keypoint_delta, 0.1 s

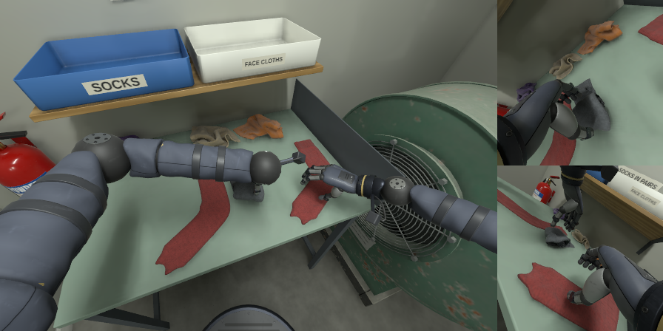R 209 542 375, -39 88 26, -73 -47 50, 62, tips 15 8 124, 21 85 125, 4 85 125, -12 86 122, -28 88 109. L 9 519 391, -1 100 3, 35 3 -94, 71, tips 15 -4 125, 21 -90 126, 4 -90 125, -12 -88 121, -28 -90 108. Base. Head 0 49. Camera 1400, 0 75 66, 100 0 0

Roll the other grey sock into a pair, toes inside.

R500500500497498502503502498t500499500r500501500l500500500 L500514484487505526501492511t500497500i500504500m500505500r500504500l500504501 B500500500 E501499
